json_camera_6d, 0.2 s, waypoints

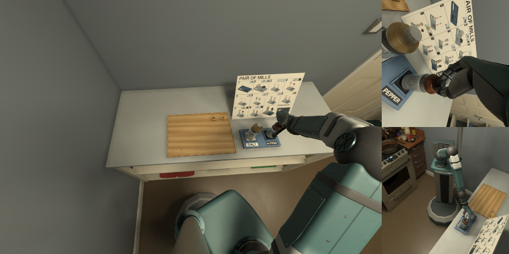R 514 -21 807, 49 38 78, -7 -88 47, 20, tips 15 28 125, 24 63 126, 6 63 126. Base. Head 62 62. Camera 885, 0 -47 -88
{"arm": {"position": [0.514, -0.021, 0.807], "rotation": [-0.867, 0.290, 0.406, -0.073, -0.878, 0.473], "gripper": 0.020, "thumb": [0.015, 0.028, 0.125], "index": [0.024, 0.063, 0.126], "middle": [0.006, 0.063, 0.126]}, "base": [0.000, 0.000, 0.000], "head": [1.083, 1.081]}

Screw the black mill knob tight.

{"arm": {"position": [0.514, -0.021, 0.806], "rotation": [-0.870, 0.285, 0.403, -0.069, -0.878, 0.473], "gripper": 0.004, "thumb": [0.015, 0.037, 0.123], "index": [0.023, 0.062, 0.125], "middle": [0.006, 0.061, 0.124]}, "base": [0.000, 0.000, 0.000], "head": [1.082, 1.081]}
